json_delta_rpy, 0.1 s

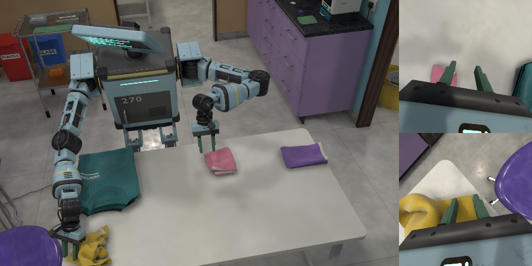R 723 -351 825, 41 -20 -89, -48 -88 -2, 36. L 435 256 1027, 34 0 -94, -2 -100 0, 44. Base. Camera 1646 94 2172, -75 8 -65, 15 99 -5

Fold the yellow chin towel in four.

{"right": {"position": {"x": 0.0, "y": 0.0, "z": -0.5}}}
